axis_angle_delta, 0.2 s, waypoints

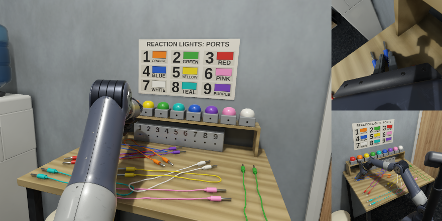R 685 300 837, 24 62 -75, 93 -36 0, 13. Base. Camera -175 -219 1175, 94 28 -20, 29 -96 3

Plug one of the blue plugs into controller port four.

position: 0.0 -0.2 1.7; rotation: 0.51 -0.38 -0.77 0.6; gripper: 0.0
